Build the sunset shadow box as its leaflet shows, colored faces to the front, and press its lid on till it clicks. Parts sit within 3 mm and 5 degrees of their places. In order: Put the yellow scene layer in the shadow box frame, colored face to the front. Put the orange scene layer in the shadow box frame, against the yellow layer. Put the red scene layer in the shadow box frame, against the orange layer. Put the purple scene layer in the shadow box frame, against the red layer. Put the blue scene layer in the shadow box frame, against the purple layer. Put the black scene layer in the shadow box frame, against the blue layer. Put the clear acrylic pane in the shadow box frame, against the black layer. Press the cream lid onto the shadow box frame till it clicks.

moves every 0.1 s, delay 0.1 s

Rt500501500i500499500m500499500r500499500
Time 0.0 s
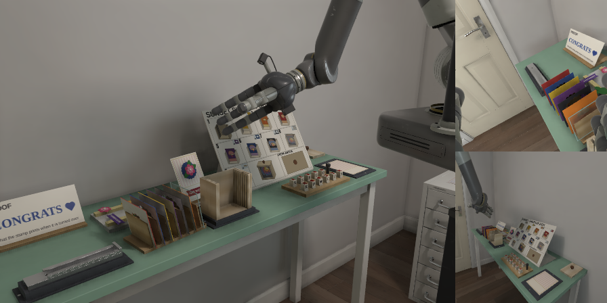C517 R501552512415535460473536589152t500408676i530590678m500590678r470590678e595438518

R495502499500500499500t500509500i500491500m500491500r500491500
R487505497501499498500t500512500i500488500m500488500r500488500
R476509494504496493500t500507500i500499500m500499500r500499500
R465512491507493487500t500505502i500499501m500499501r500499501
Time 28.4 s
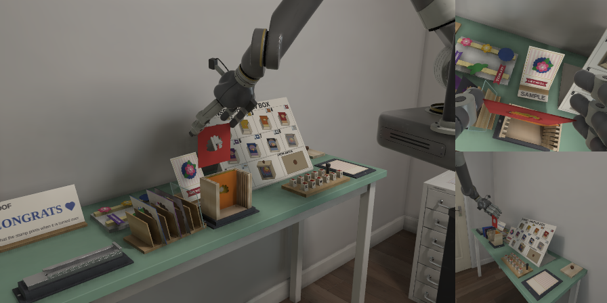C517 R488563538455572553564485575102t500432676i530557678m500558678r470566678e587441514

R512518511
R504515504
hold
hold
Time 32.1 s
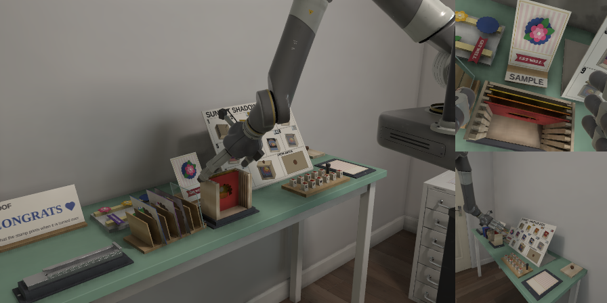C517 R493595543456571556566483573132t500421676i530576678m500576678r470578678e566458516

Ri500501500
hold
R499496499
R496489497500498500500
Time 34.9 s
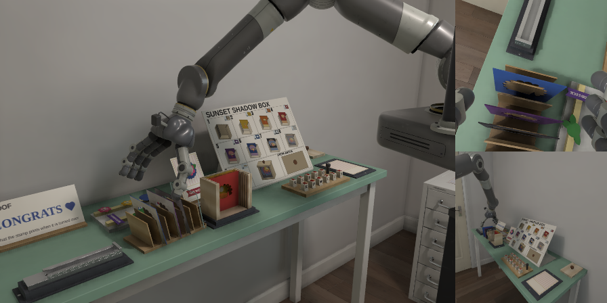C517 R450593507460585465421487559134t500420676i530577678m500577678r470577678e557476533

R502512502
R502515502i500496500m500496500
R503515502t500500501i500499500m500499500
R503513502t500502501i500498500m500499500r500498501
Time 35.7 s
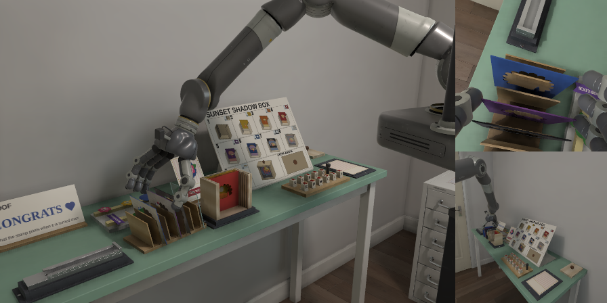C517 R451602508460585465421487559111t500431676i530565678m500565678r470565678e555480536

Rt500496500i500501500m500501500
Rt500500501i500502500m500502500r500496501
hold
Rt500507501i500497500m500497500r500494500
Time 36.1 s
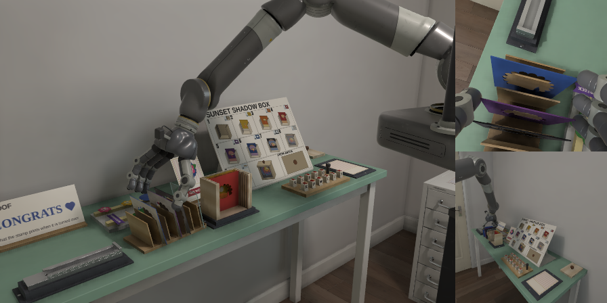C517 R451602508460585465421487559110t500429676i530562678m500562678r470564678e555480535

R500498500m500496500
R499490499t500507500i500496500
R497480497r500494500
R496467495t500505500r500493500
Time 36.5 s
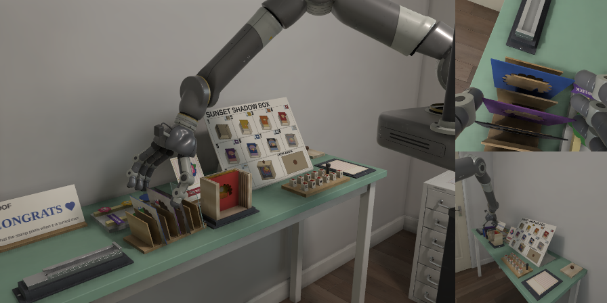C517 R451599508460585465421487559104t500431676i530558678m500558678r470565678e555479535

R494457494r500492501
R494451494500501500500
R497450496500504501500
R508459504499512505500
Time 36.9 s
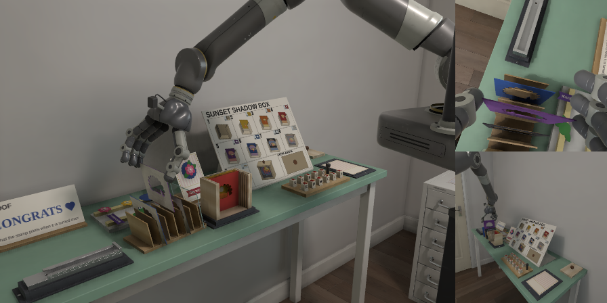C517 R448577505458584467423486562103t500431676i530558678m500558678r470565678e561467528

R520471513499520509500
R527481517498524510500
R526487516497524509500
R524492516497524508500
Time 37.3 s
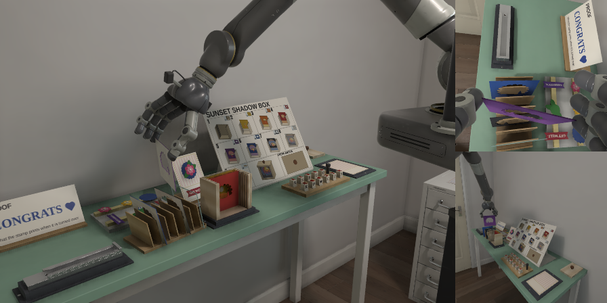C517 R458567512438576482451479584103t500431676i530557678m500558678r470565678e577452530

R522494516497525508500
R522494515497525507500
R521494514497525505500e513490495
R520495513497525504500e509491487
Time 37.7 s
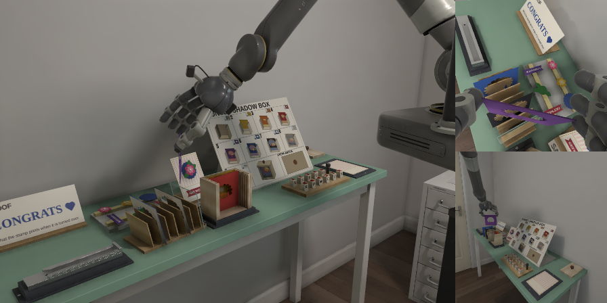C517 R466564519428569502484480597103t500431676i530557678m500558678r470565678e584447532

R520496513497526503500
R519495513497526502500
R519495514497526501500
R519497516498526498500
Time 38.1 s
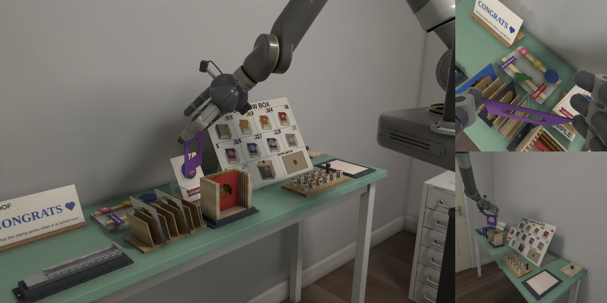C517 R475562526431567526523486596103t500431676i530557678m500558678r470565678e588443525

R520497517499526496500
R522499517500526495500
R524502519500525494500
R525509520501516496500
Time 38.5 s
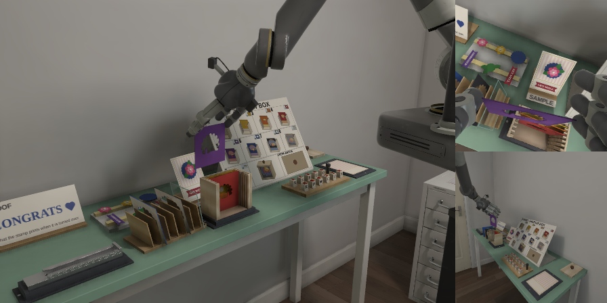C517 R486561534449571549558486580103t500431676i530557678m500558678r470565678e588441517

R523516519501507498500
R515519513
R506517506
R501510501
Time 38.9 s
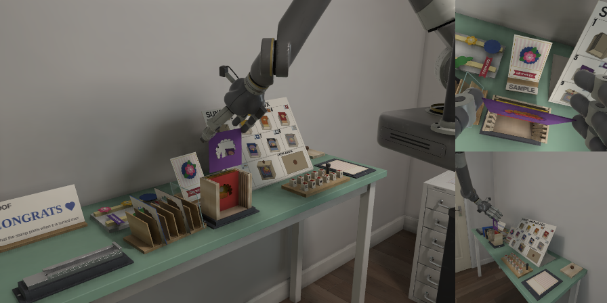C517 R495568541457572555566484573103t500431676i530557678m500558678r470565678e586442517

R500503500
hold
hold
R500503500501500501500
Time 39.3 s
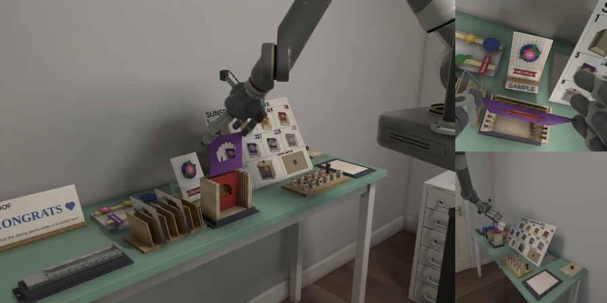C517 R495570541457572555566484573103t500431676i530557678m500558678r470565678e585443518

R501506500502499502500
R502505499
R501503499501500501500
hold
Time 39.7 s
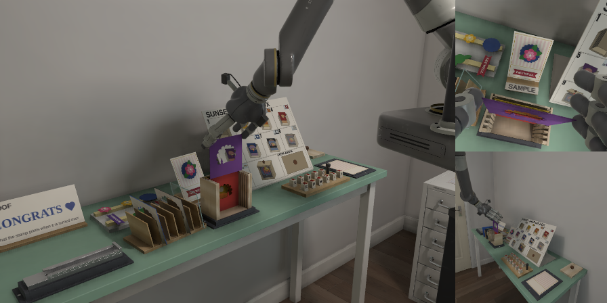C517 R495572541455570556566483574103t500431676i530557678m500558678r470565678e583444517

R500500500
hold
hold
R500503500
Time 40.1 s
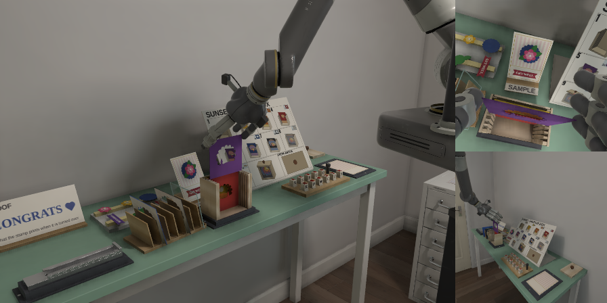C517 R495572541455569556566483573103t500431676i530557678m500558678r470565678e583444517

R500507500
R500510500
R500513500e490508506
R500519500
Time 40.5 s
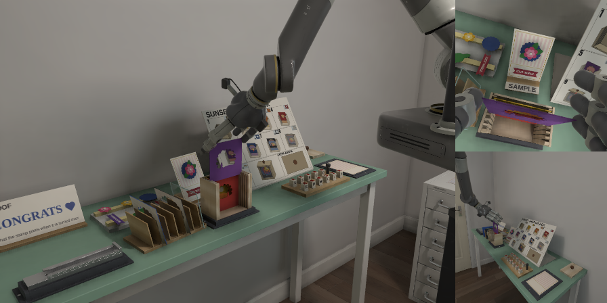C517 R495576541455569556566483573103t500431676i530557678m500558678r470565678e579447519

R500524501
R500525500
R501524499
R501523500
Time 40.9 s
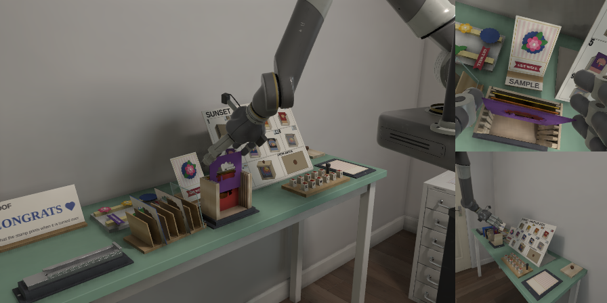C517 R495586541455569556566483573103t500431676i530557678m500558678r470565678e574452520

R501523500t500504500r500494500
R500518500t500501500r500498500
R500511500t500499500i500501500m500501500r500501500
Rt500498500i500503500m500503500r500502500
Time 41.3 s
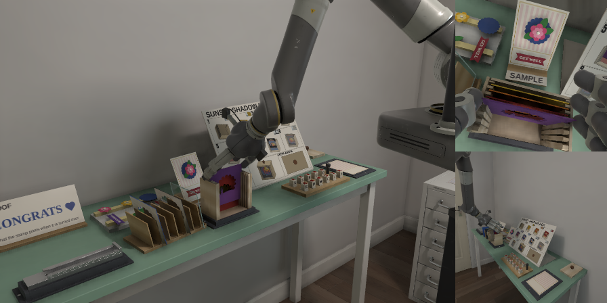C517 R495595541455569556566483573104t500431676i530557678m500558678r470565678e567458521

Rt500496500i500504500m500504500r500503500
Rt500495500i500505500m500505500r500504500
R500500500t500490500i500515500m500515500r500511500
Ri500516500m500516500r500511500
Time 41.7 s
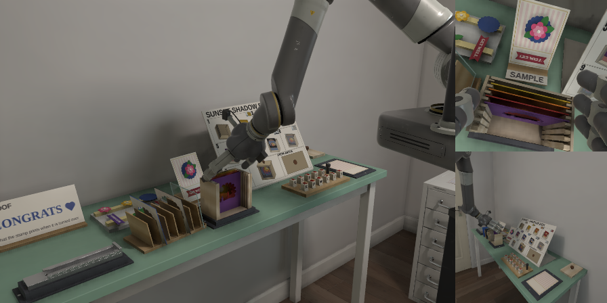C517 R495595541455569556566483573113t500426676i530562678m500563678r470569678e566459521

Rr500506500
Rt500498500
Rt500500501
hold
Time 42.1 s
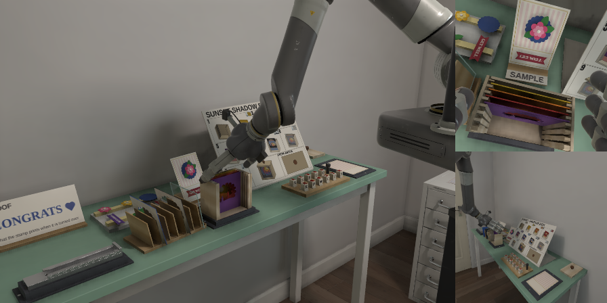C517 R495595541455569556566483573134t500420676i530577678m500577678r470578678e566459521

R500499500i500501500
R497493497499498500500
R493486493499495500500t500501500
R484483487498488500500
R476484481497480500500
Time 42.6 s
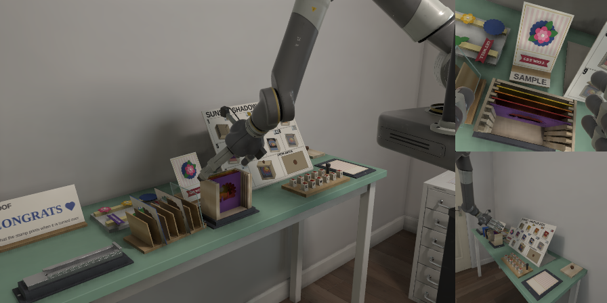C517 R493592540453570554563484576134t500420676i530577678m500577678r470578678e568457521

R472488479496475500500
R472491478497473499500
R472493478498472498500
R472495479498472498500
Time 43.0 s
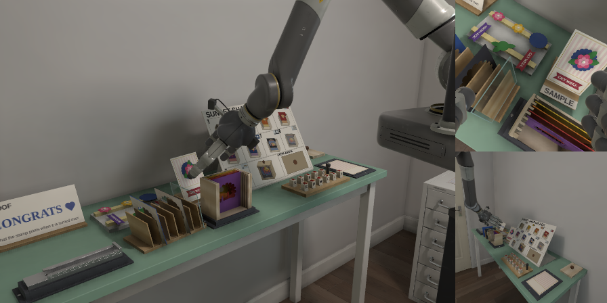C517 R481587530439572532533487593133t500421676i530577678m500577678r470577678e573453526

R473496480498472497500
R473497481499472496500
R473498480500472496500
R472499479501472496500
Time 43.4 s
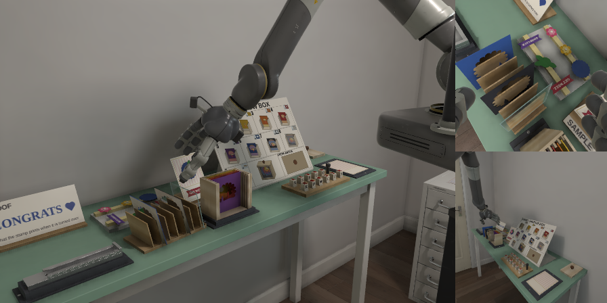C517 R469585520435576504491487599133t500421676i530577678m500577678r470577678e574455531

R470499478502473496500
R469501476503473495500
R466503474503473495500
R464505474504474494500
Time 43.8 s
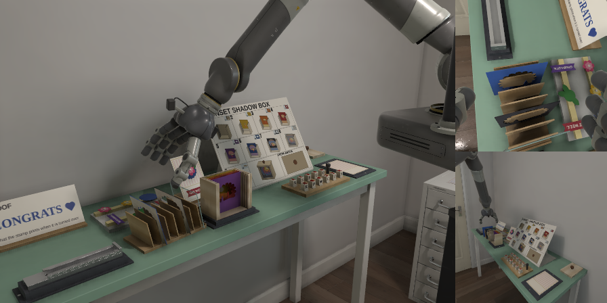C517 R456585510444581481451486586133t500421676i530577678m500577678r470577678e566461529

R467510477504478495500
R473515478503483496500
R485517487501490497500
R494514496501495499500
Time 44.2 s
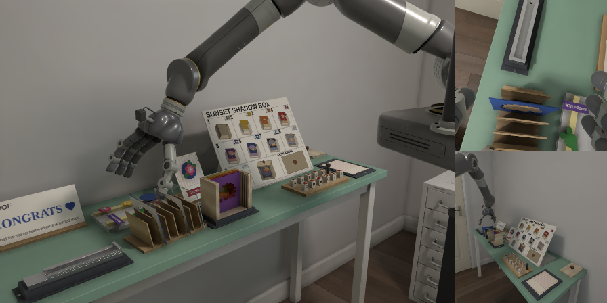C517 R442590498460586469423487563133t500421676i530577678m500577678r470577678e553477522

R499507500500498500500
R500502500
hold
hold
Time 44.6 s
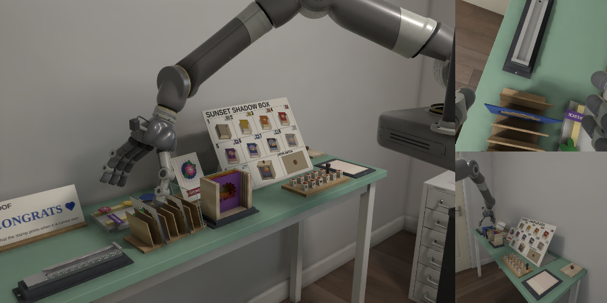C517 R440594497463587467420488559133t500421676i530577678m500577678r470577678e550482522

R502505501t500504500i500497500m500497500r500495501
R503511501i500496500m500496500r500494501
R503515502i500496500m500496500r500495500
R503516503t500502500i500496500m500497500
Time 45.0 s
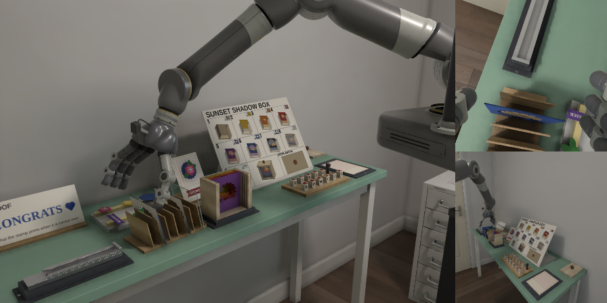C517 R441596497462587467420488559128t500423676i530575678m500575678r470574679e550483523

R503514503
R502509502i500499500
R501504500t500501499i500497500m500497500r500497500
Rt500509499i500489500m500489500r500489500
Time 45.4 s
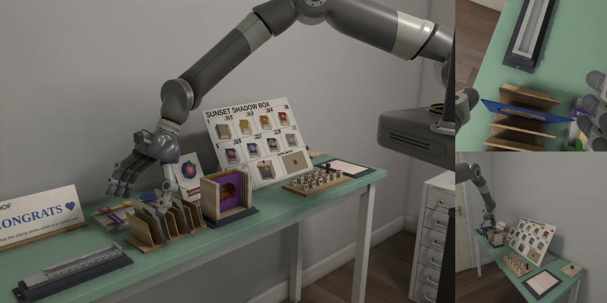C517 R442602499463587467420488559124t500425677i530572678m500572678r470571678e549486524

R500499500t500511499i500489500m500488500r500488500
Rt500510500i500489500m500489500r500488500
Rt500497500i500501500m500501500r500499500
Rt500499501i500501500m500502500r500498500
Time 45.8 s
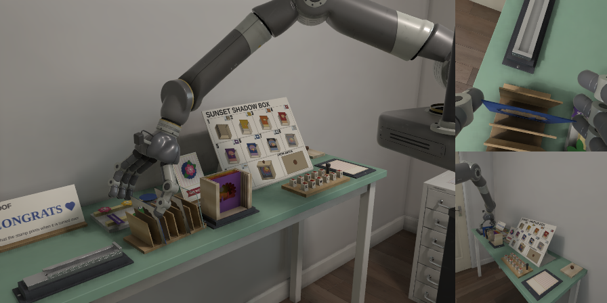C517 R442602499462587467420488559106t500432676i530561678m500561678r470565678e549486524

Rt500501501m500502500r500497500
R500498500t500507501i500497500m500497500r500495501
R499490498i500496500m500496500r500495500
R497479496t500506500r500494500
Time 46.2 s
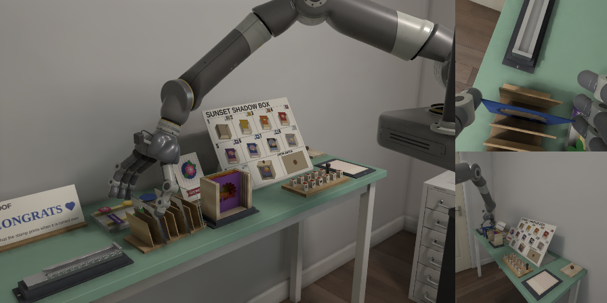C517 R442602499462587467420488559109t500430676i530561678m500562678r470564678e549486524

R495465494r500493500
R495456495
R503453501500501501500
R512457509500504502500
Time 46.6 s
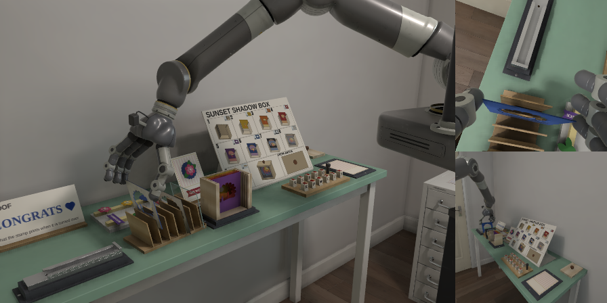C517 R440588496462587467420487559104t500431676i530558678m500559678r470565678e552479521

R522468516498511505500
R528480519497517507500
R530486520496521508500
R529488519495523509500
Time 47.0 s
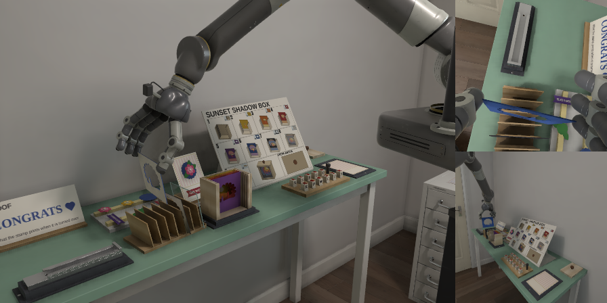C517 R448573503451583473432483571104t500431676i530558678m500559678r470565678e564462524

R528490518496524509500
R526492518497524508500
R524493516497525507500
R522493515497525506500
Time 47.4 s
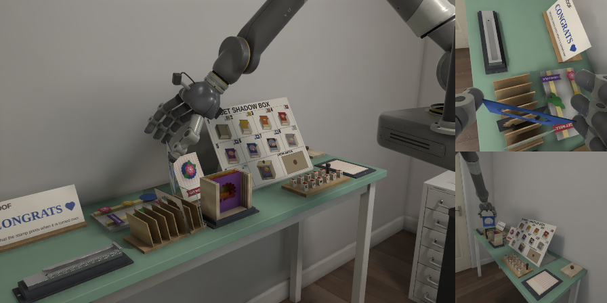C517 R460568511433573489465482592104t500431676i530558678m500559678r470565678e578451529

R521493514497525505500
R521494515497526505500e509490485
R521495515497526503500e507491481
R521495516498526501500e505491476
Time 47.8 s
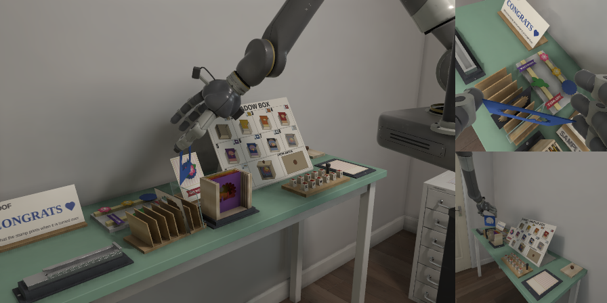C517 R470565519427567513505486599104t500431676i530558678m500559678r470565678e584445526

R521494516499526499500e504492472
R522495516499526496500
R523495518500526495500
R525497521501526494500e497499484
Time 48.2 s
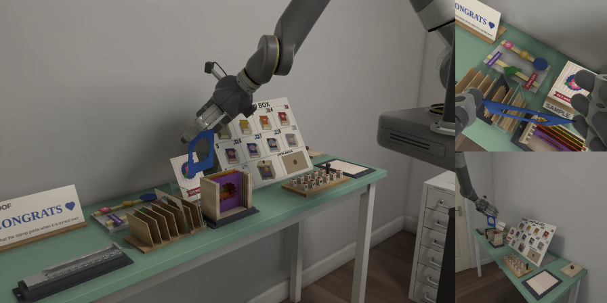C517 R482563528441569541547488587104t500431676i530558678m500559678r470565678e587441514

R527503522501520494500
R527510521501510496500
R520515518
R510517510501501500500
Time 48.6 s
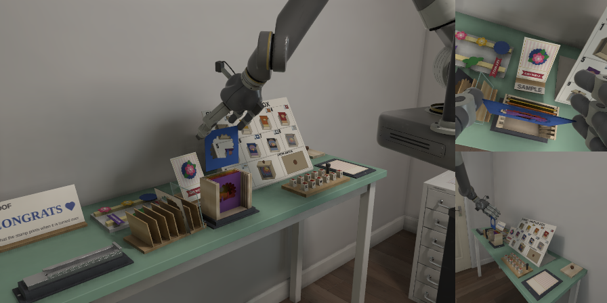C517 R493565537456572554565484574104t500431676i530558678m500559678r470565678e588441512

R503513503
R500506500
hold
hold
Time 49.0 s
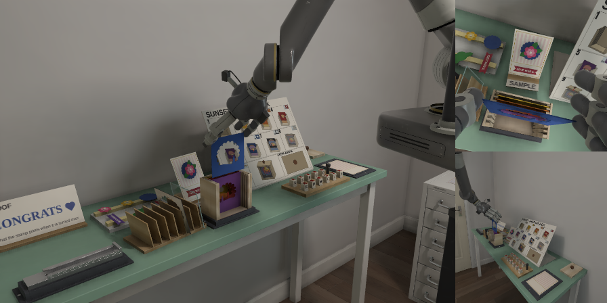C517 R496570540457572555566483573104t500431676i530558678m500559678r470565678e585442513

hold
R500502500501500501500
R501505500501499502500
R500504500501499501500
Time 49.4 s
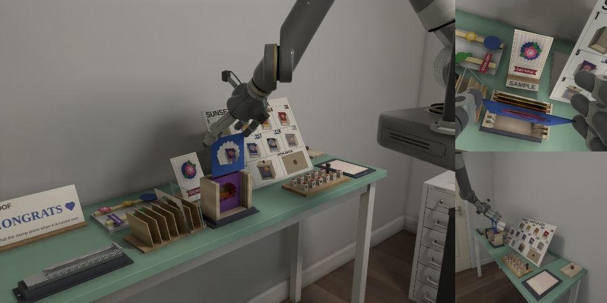C517 R496570540457571555566483573104t500431676i530558678m500559678r470565678e585442513

R500502500
hold
hold
hold
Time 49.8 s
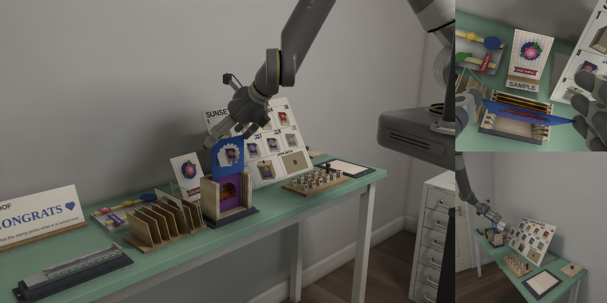C517 R496572540455570556566483574104t500431676i530558678m500559678r470565678e584443513

R500504500
R499508499
R499511500
R500513500
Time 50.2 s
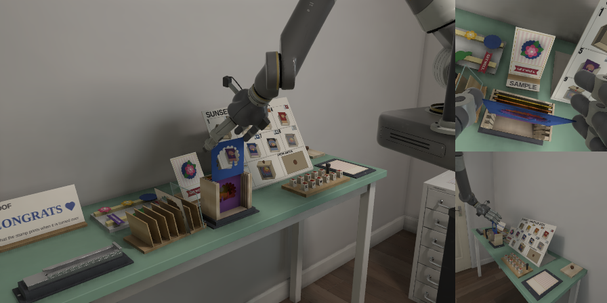C517 R496574540455570556566483574104t500431676i530558678m500559678r470565678e582444513

R501518500
R501524500
R500525501
R500524501
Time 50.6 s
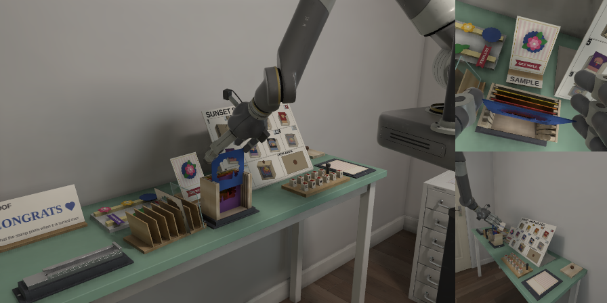C517 R496583540456570556566483574104t500431676i530558678m500559678r470565678e576448513

R501524500
R501523499t500503500r500494501
R500517499t500501500r500498500
R500510500t500499500i500501500m500501500r500501500
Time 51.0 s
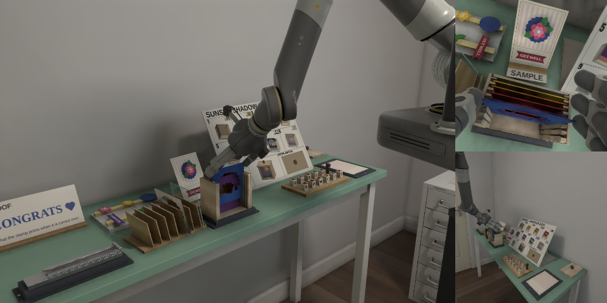C517 R496594540456570556566483574104t500431676i530558678m500559678r470565678e568455514

R501505500t500498500i500503500m500503500r500502500
Rt500497500i500504500m500504500r500503500
Rt500495500i500505500m500505500r500504500
Rt500490500i500515500m500515500r500511500
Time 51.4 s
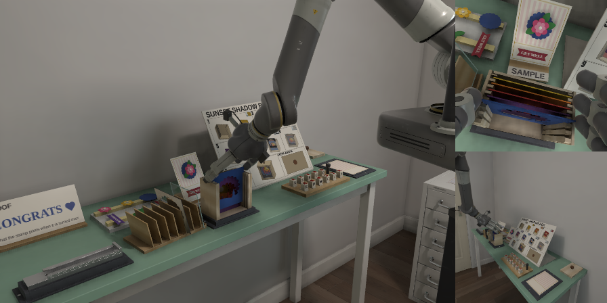C517 R496596540455570556566483574109t500429676i530561678m500561678r470568678e566457514

Ri500516500m500515500
hold
Rt500498500r500502500
hold
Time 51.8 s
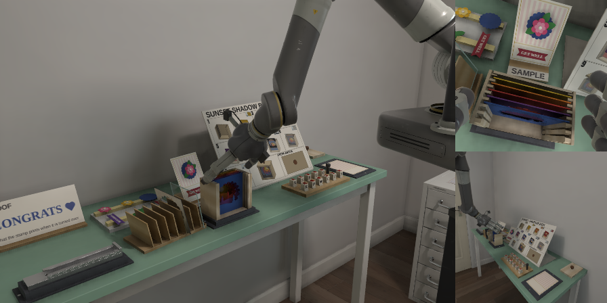C517 R496595540455570556566483574133t500420676i530577679m500576678r470578678e566457514

hold
R498492499500498500500
R494485496499495500500
R488483491498488498500t500501500
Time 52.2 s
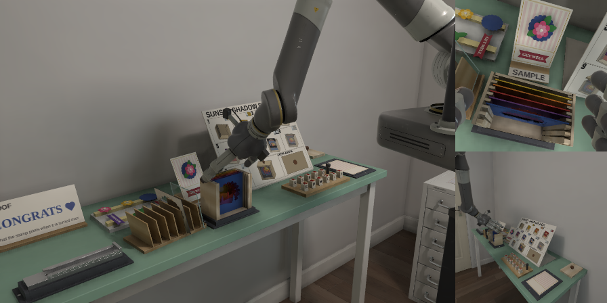C517 R495593539454570554564483575134t500419676i530577678m500577678r470578678e567456514

R481485487497481497500
R477487485497476497500
R476490485498474497500
R477493485498473496500
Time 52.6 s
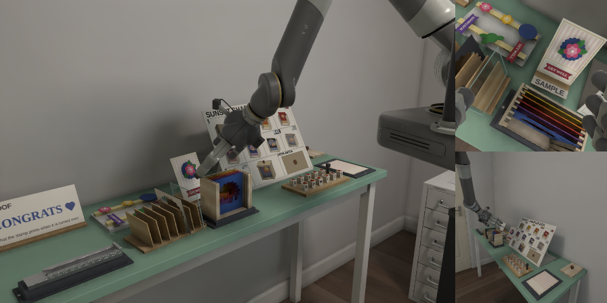C517 R486587533444574537538484591133t500420676i530577678m500577678r470578678e574451518

R478495485499473496500
R478495486500473496500
R478497486500473496500
R478498487500474496500
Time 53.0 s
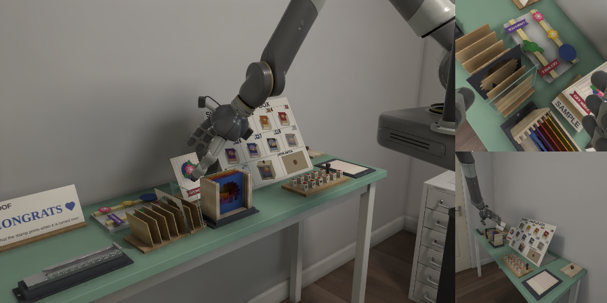C517 R475585525439579509492482598133t500420676i530577678m500577678r470578678e576451525

R478499487501474496500
R477499486501473496500
R476501485501473496500
R474503485501474495500
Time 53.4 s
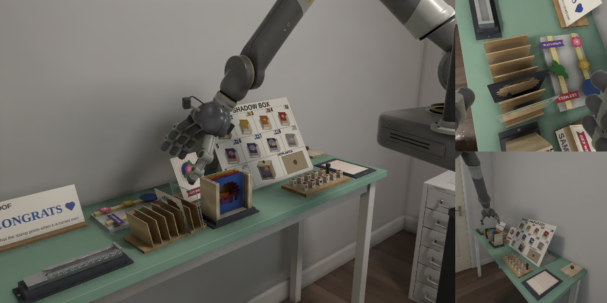C517 R467585519444582490458482589133t500420676i530577678m500577678r470578678e573454528

R474506485501475494500
R476511485500477495500
R481515489499481496500
R489516495499487497500
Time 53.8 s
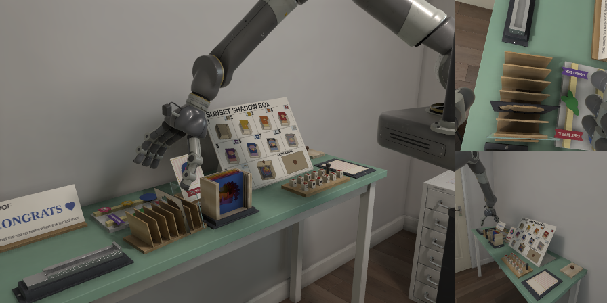C517 R456589512458586473427485567133t500420676i530577678m500577678r470578678e563465529

R496514498499493499500
R499508500499497500500
hold
hold
